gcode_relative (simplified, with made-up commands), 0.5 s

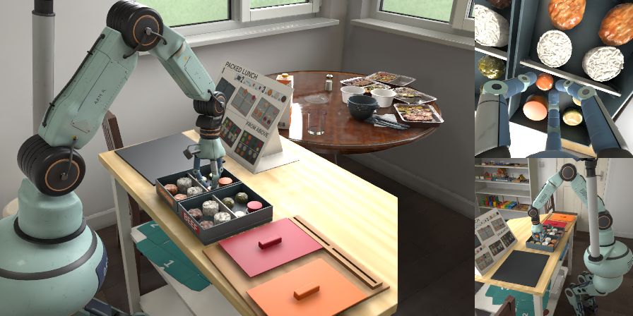R 357 200 34, -6 -17 -98, -14 98 -16, 26, tips 0 -40 147, 10 6 148, -10 6 147. Base. Camera 196 -1033 752, 18 88 -45, 98 -20 0

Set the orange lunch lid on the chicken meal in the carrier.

G91 G1 X0.5 Y-1.5 Z31.0 A0.0 B0.0 C0.0 S25.8
M100 (index) 1.4 0.3 -1.1
